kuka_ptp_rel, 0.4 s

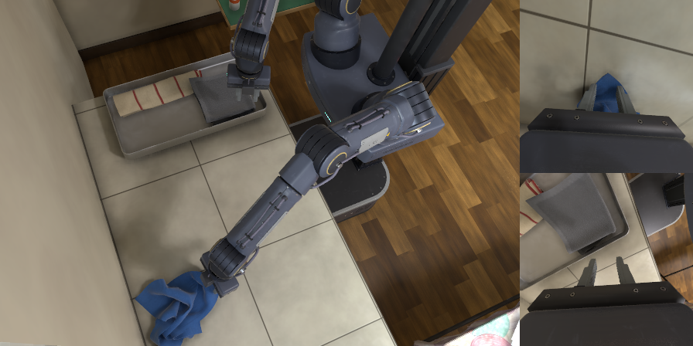R joints -18 34 14 103 -30 58 -15, 412 -39 155, 0 0 -100, -91 41 0, 36. L joints 5 68 -36 45 19 54 -18, 681 389 26, 20 3 -98, -13 99 0, 36. Torso joints 516. Base. Camera 714 575 1230, -21 -33 -92, -92 39 7

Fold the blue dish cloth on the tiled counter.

L: PTP_REL {A1 0.54, A2 1.04, A3 0.24, A4 -0.79, A5 0.07, A6 -0.39, A7 0.06}
